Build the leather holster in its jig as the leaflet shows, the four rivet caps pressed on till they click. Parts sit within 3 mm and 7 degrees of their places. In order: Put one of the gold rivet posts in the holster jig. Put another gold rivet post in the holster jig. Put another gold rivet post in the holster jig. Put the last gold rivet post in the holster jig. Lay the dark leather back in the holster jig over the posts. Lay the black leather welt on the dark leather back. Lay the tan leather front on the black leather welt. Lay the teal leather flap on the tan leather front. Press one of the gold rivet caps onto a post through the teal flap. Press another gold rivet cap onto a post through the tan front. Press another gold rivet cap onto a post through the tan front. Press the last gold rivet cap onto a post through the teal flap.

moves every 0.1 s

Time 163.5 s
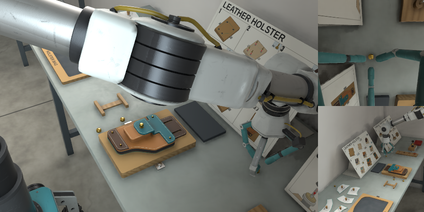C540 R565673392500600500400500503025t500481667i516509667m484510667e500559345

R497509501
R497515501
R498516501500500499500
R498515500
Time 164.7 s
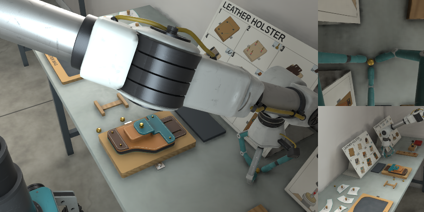C540 R564681393500600500400500503020t500484667i514508667m486508667e499564348

Ri496498500m504498500
Rt500504500i496498500m504498500
Rt500504501i496498500m504498500
Rt500501501i496498500m504498500
Rt500500499i498499498m502499498
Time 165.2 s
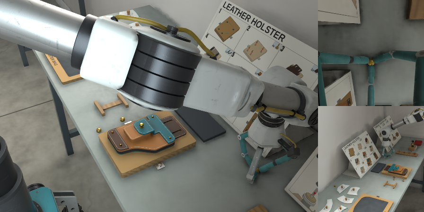C540 R564681393500600500400500503012t500488668i511506668m489506668e499564348

Rt500503497i495497496m505497496
Rt500506496i493496495m507496495
hold
R498497500
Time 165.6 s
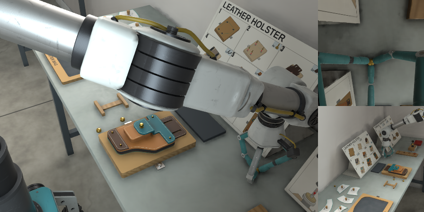C540 R564681393500600500400500503010t500489666i510506666m490506666e499564348

R498495500t500504498
R498492500
R499488500
R499485500
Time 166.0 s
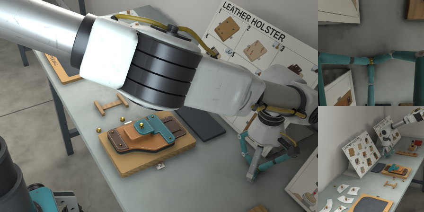C540 R564679393500600500400500503008t500490665i509505666m491505666e499563347

R499483500
R498484500
R498487501
R498490501
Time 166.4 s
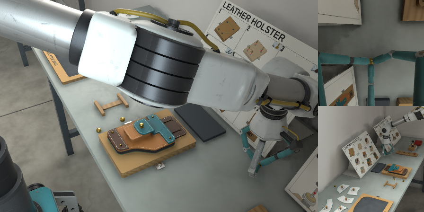C540 R564675392500600500400500503008t500490665i509505666m491505666e500560345

hold
hold
hold
R494495502
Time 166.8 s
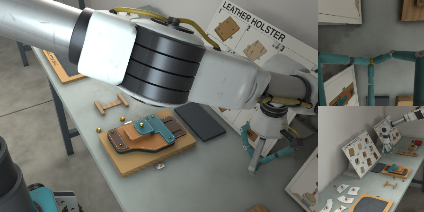C540 R564673393500600500400500503008t500490665i509505666m491505666e500560345

R488491504
R473487509
R459486514e499483481
R446487520
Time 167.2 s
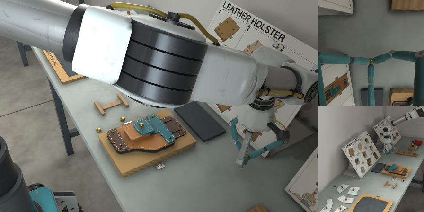C540 R555670396501600500400501503008t500490665i509505666m491505666e499556340

R439488523500500501500t500502500
R435489524
R433490524
R433491524
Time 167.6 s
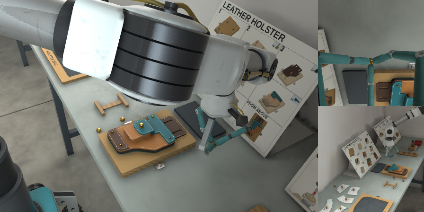C540 R534667404501600500400501503008t500490666i509505667m491505667e499550334

R435491524
R442492522
R451493518
R462495514e502497505
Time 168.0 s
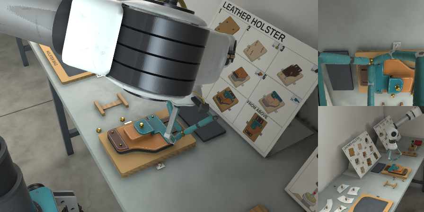C540 R515664411500600500400500503008t500490666i509505667m491505667e499549334

R473496510
R483497506
R490497504
R494498502i493497496m507498496
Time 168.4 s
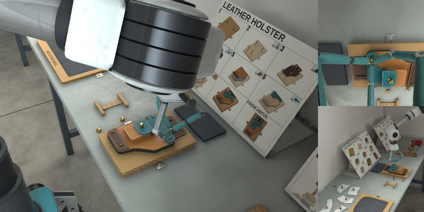C540 R509664413500600500400500503008t500490666i509505667m491505667e500548336

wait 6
R499499500
hold
hold
R499505500
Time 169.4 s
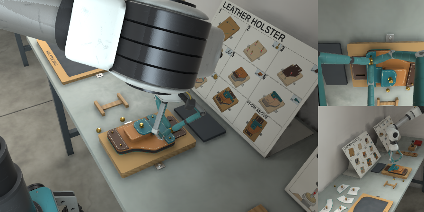C540 R509664413500600500400500503008t500490666i509505667m491505666e500548336

R499510500
R499514500
R498514501
R499512501
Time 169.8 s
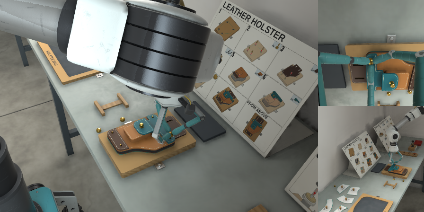C540 R509668413500600500400500503008t500490666i509505667m491505666e500550337

R499509501
R499506500
hold
R499503500
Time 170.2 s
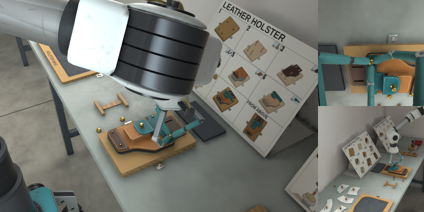C540 R509670413500600500400500503008t500490665i510506666m491505666e500552338

hold
hold
hold
R500502501
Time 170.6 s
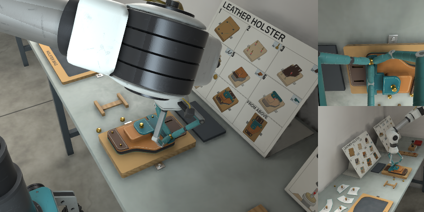C540 R509670413500600500400500503008t500490665i510506666m491505666e500552338

R499502501
hold
R498502500
R498502499
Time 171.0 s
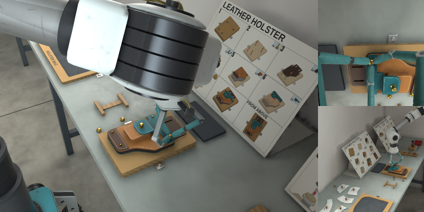C540 R509670413500600500400500503008t500490665i510506666m491506666e500552338

R499502499
R500502499
hold
R499502500
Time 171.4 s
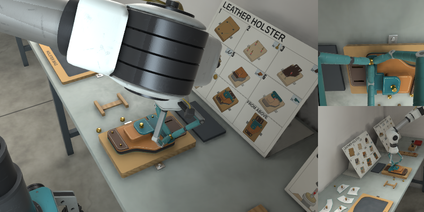C540 R509670413500600500400500503008t500490665i510506666m491506666e500552338

hold
hold
R499501500t500501500i496498498m504499498
R499500500t500500501i499500500m501500500
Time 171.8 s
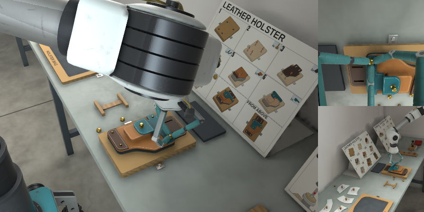C540 R509670413500600500400500503009t500490665i510506666m491506666e500552338

Rt500499500i501500500m499500500
Rt500498500i502501500m498501500
R499497500t500497500m497501500
R499494500t500496500i503501500m497502500
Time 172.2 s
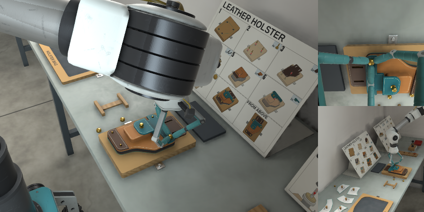C540 R509670413500600500400500503013t500488665i512507666m489507666e500552338

R498490500i503501500
R498489500t500497501i502501501m498501501
Ri502501501m498501501
R498495500t500498502i501501501
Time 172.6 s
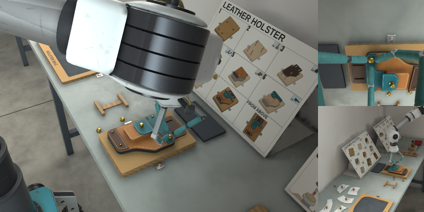C540 R509668413500600500400500503020t500484666i514508667m486508667e500550337

hold
R499498500t500501501i498499501m502499501
Rt500504501i496498501m503498501
Rt500505500m504497500
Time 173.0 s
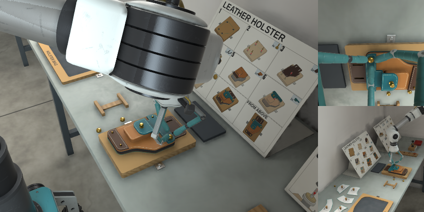C540 R509667413500600500400500503015t500486668i512507668m488507668e500550336

Rt500505500i496497500m504497500
Rt500505500i496497500m504497500
Rt500505500i496497500m504498500
Rt500505500i495498500m504498500
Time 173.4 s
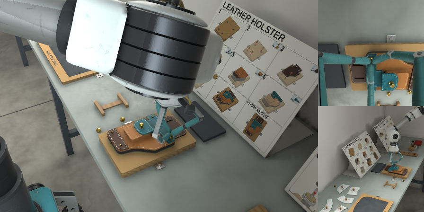C540 R509667413500600500400500503003t500493668i507504668m493504667e500550336

Rt500505500i495498500m504498500
Rt500504500i496498500m504498500
R499502500t500502498i497498498m502499498
R499505500t500504497i496497497m504497497
R498508500
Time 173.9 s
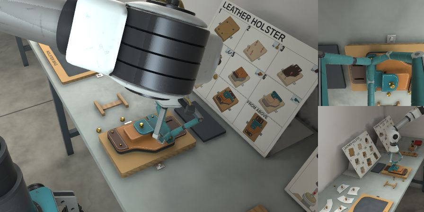C540 R509668413500600500400500503000t500495668i505503668m495503667e500551337

R498508501
R498509500i495497498m505497498
R498512500t500506497i492495496m507495496
R498513500t500507497i491494496m508495496
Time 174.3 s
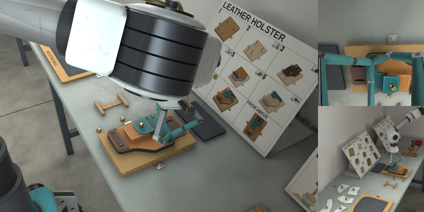C540 R509669413500600500400500503000t500496666i505504666m495503666e500552337

R497513500
hold
R497512499
R497509499
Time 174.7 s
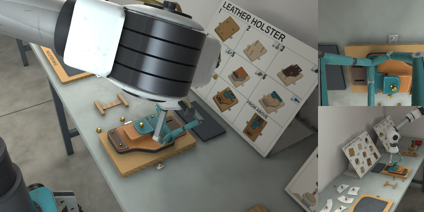C540 R509670413500600501400500503000t500496665i505504665m495503665e500552337

R497505499
R497502499
R497501499
R497501499
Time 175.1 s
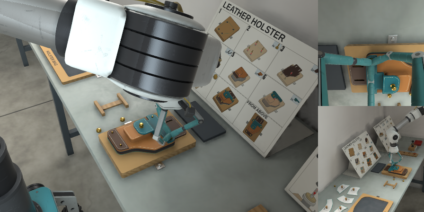C540 R509669413500600500400500503000t500496666i504504667m495503666e499552337

hold
hold
R498500500
R498499500e500498499
R498502500e500500500
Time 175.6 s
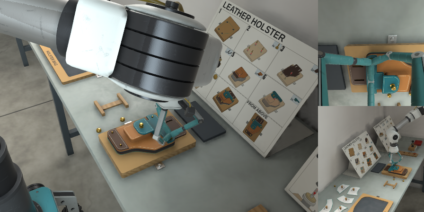C540 R509669413500600500400500503000t500496666i504503667m495503667e499551337

R498506500e500502501
R498510500e500505503
R497514500
R497516500
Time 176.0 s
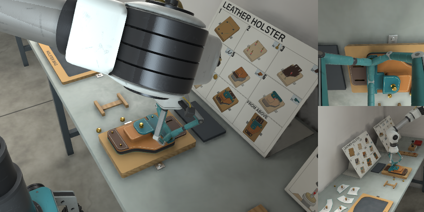C540 R509670413500600501400500503000t500497665i504504666m495503666e500551338

R497517499
hold
Ri492494498
R497511499
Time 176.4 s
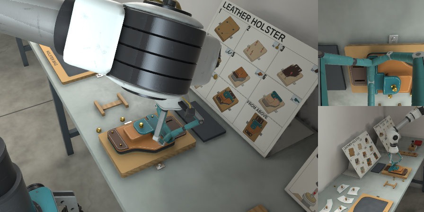C540 R509670413500600501400500503000t500497664i505504665m495504664e500552338

R497507499
R497503499
R497500499
R496500499
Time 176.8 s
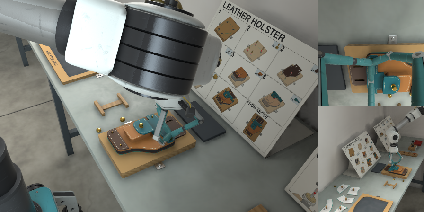C540 R509669413500600500400500503000t500497665i504504666m495503666e500551337

hold
hold
hold
R498496500
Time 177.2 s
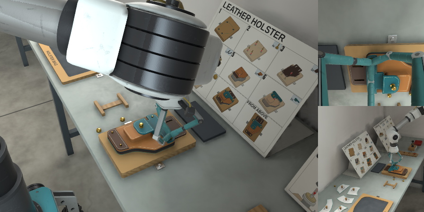C540 R509669413500600500400500503000t500496666i504503667m495503667e500551337

R497490501
R491481506
R483475513
R470476524t500501498i497497497m503498497
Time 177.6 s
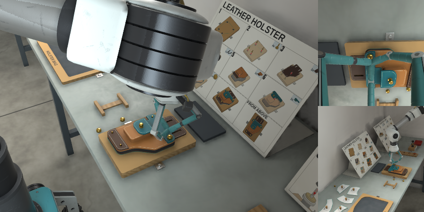C540 R507665415500600500400500503000t500496667i504503667m495503667e500549337

R459482533t500492500i505502499m495503499e507495524
R452490539t500486501i511506500m489506501e508501535
R450496540t500487501i511506501m489506501e508503540
R449502540e506509544
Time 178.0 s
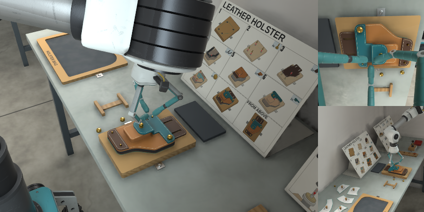C540 R492660427500600500400500503020t500483667i514508667m486508667e503548348

R450508539t500498500e504512545
R455516535
R463523529
R475525520
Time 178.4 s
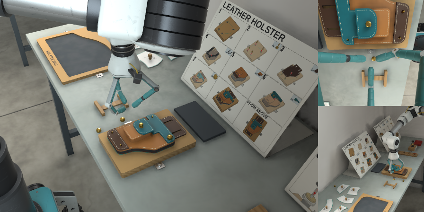C540 R477665439500600500400500503025t500481667i516509668m483509667e503553364

R485523512
R493517505
R497512502
hold
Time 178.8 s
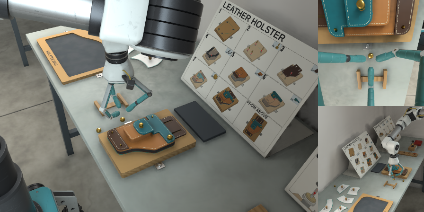C540 R474672442500600500400500503025t500481667i516509668m483509667e502558368

R499502500
hold
hold
hold
R498504500
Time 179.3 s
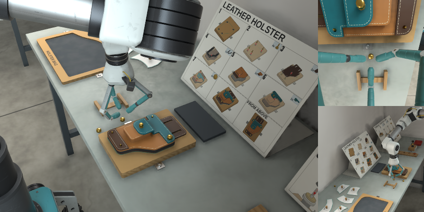C540 R474673442500600500400500503025t500481667i516509668m483509667e502559368

R498509500
R498515500
R499517501
R499515501
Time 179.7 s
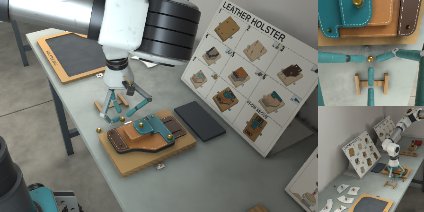C540 R473677442500600500400500503025t500481667i516509668m483509667e501562369

R499512501
R498508500
R498505500
hold
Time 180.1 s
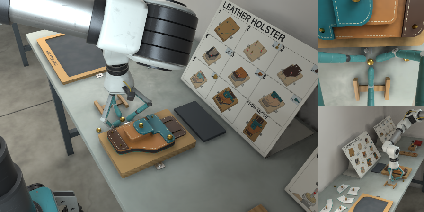C540 R473681442500600500400500503025t500481667i516509668m483509667e501564369

hold
Rt500502500i497499500m502499500
Rt500504500i495498500m504498500
Rt500504500i495498500m504498500
Rt500504501i496497500m504498500
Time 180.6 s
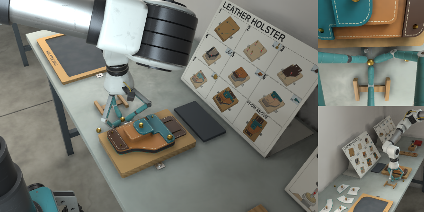C540 R473681442500600500400500503017t500485667i512507668m487508667e501564369

Rt500504501i496497500m504498500
Rt500504501i496497500m504498500
Rt500500499i499499499m501500500
Rt500502498i496498497m503498498
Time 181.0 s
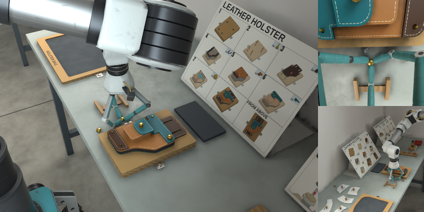C540 R473681442500600500400500503011t500488668i510506668m489507668e501564369

Rt500504497i494496495m506496496
Rt500506497i493496495m507496495
Ri493496496
R499497500
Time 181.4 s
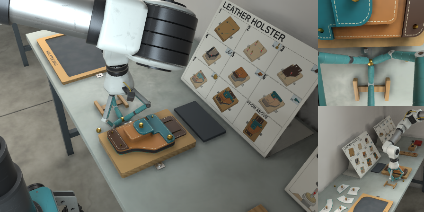C540 R473681442500600500400500503010t500488666i509505667m490506666e501564369

R499495500m506496497
R499491500
R499488501e503490499
R499484501e503489498
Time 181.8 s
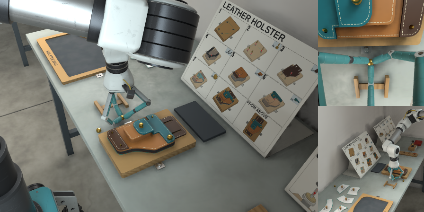C540 R473678442500600500400500503009t500489666i509505667m490506667e501563369

R499483501
R499486500
R499489500
hold
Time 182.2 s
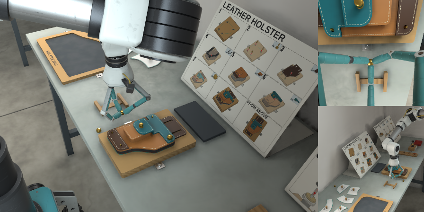C540 R473674442500600500400500503009t500489666i509505667m490506667e502560369

hold
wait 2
R499495500500502500500
R499491498500505499500
R497485492500510499500
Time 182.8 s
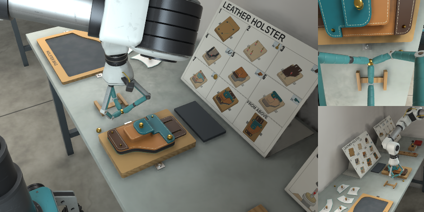C540 R473672442500600500400500505009t500489666i509505667m490506667e502559368

R496482484500514500500
R494482474500518500500
R493484467500520500500
R492488463500521500500
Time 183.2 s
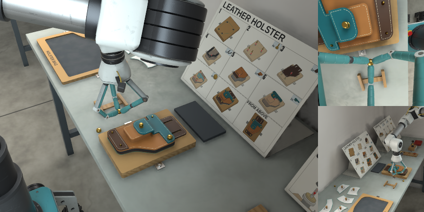C540 R472667434500600500403500524009t500489666i509505667m490506667e503556360

R492491463500521500500e497494462
R493494467499519501500e497495466
R493495473499516501500
R495496480499512500500i494497497m507496496
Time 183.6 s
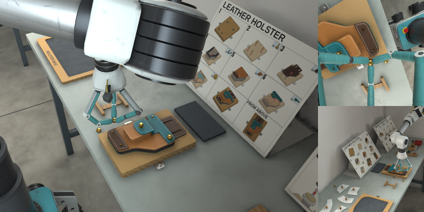C540 R470665422500600500411500545009t500489666i509505667m490506667e502555348

R496497486499508500500
R497498491500505500500
R498498495
R498498497
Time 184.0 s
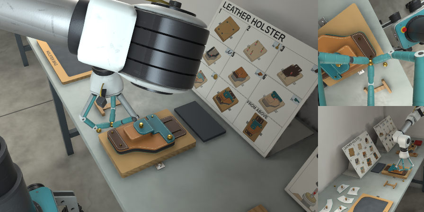C540 R469664418500600500415500552009t500489666i509505667m490506667e501555344

hold
hold
hold
R498505501
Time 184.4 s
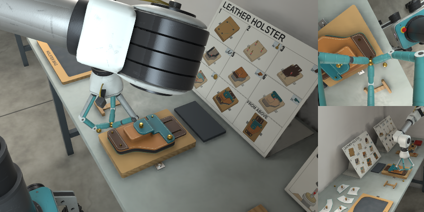C540 R469664418500600500415500552009t500489666i509505667m490506667e501554343

R498510501
R497515501
R498514501
R498512501
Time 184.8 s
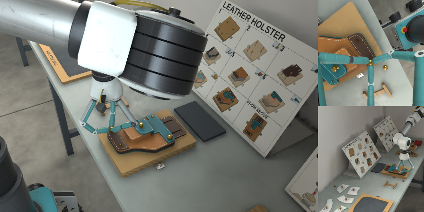C540 R469669418500600500415500552009t500489666i509505667m490506667e500557344

R499509501
R499506500
R499503500t500503499
R499501500
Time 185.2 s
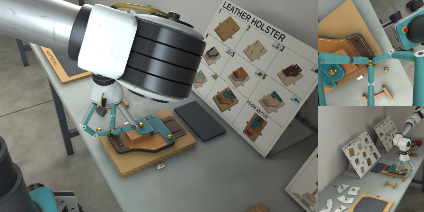C540 R469671418500600500415500552009t500489666i509505667m490506666e500559345

hold
hold
Rt500502499i496499498m504498498
Rt500501500i499500500m501500500
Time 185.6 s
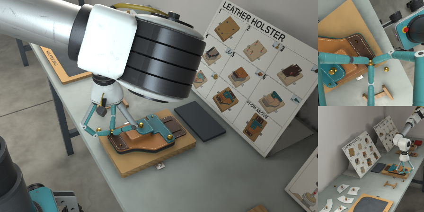C540 R469671418500600500415500552010t500488666i509505667m490506666e500559345

Rt500499500i501500500m499500500
Rt500498500i502501500m498501500
Rt500497500i502501500m498501500
Rt500497500i502501500m498501500
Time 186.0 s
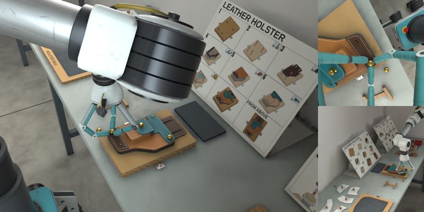C540 R469671418500600500415500552015t500486666i511506667m487507667e500559345

Rt500497500i502501500m498501500
Ri503502500
Rt500499501i503502500
hold
